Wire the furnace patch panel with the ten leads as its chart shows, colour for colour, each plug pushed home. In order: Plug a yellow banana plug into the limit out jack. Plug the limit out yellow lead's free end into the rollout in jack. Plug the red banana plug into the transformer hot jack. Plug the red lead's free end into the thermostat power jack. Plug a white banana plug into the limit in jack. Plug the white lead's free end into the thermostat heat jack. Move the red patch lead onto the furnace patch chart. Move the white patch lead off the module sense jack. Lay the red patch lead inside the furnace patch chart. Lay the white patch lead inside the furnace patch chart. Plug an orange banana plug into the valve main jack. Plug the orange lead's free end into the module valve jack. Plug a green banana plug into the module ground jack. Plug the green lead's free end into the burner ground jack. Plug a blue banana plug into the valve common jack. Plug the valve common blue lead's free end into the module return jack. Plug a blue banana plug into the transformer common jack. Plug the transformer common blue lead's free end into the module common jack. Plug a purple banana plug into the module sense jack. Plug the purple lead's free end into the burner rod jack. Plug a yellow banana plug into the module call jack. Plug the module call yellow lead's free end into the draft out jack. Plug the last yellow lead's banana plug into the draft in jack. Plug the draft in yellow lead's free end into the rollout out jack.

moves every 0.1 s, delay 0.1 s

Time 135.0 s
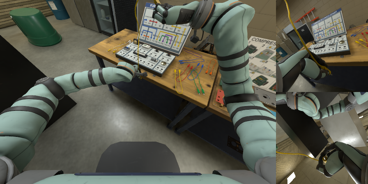C554 R516518347445486582417501444000t514534590i517541591m506538553e597574293 L504601356536592516505516401005t514472604i520455605m506454606e417568300 E500549

B552532425
B550531427
B547530430
B544529434
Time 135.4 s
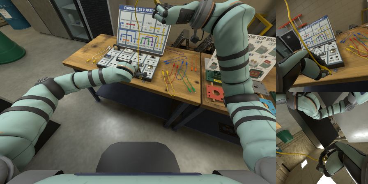C554 R516518347445486582417501444000t514534590i517541591m506538553e597574293 L504601356536592516505516401005t514472604i520455605m506454606e417568300 E500549

B542527439
B539525444
B534522449
B531520453
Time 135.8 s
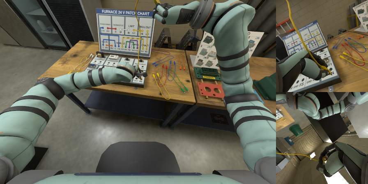C554 R516518347445486582417501444000t514534590i517541591m506538553e597574292 L504601356536592516505516401005t514472604i520455605m506454606e417568301 E500549

B527518459
B523516465
B519513472
B514510479
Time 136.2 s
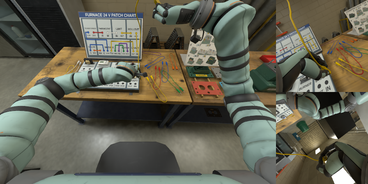C554 R516518346445486582417500444000t514534590i517541591m506538553e597574292 L504601355536592516505516401005t514472604i520455605m506454606e417568303 E500549

B510507485
B506504491
hold
hold
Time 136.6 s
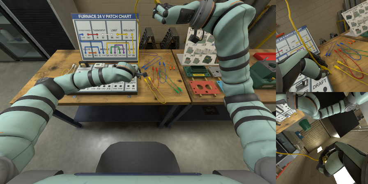C554 R516518346445486582417501444000t514534590i517541591m506538553e597574292 L504601355536592516505516401005t514472604i520455605m506454606e417568304 E500549

hold
hold
hold
hold
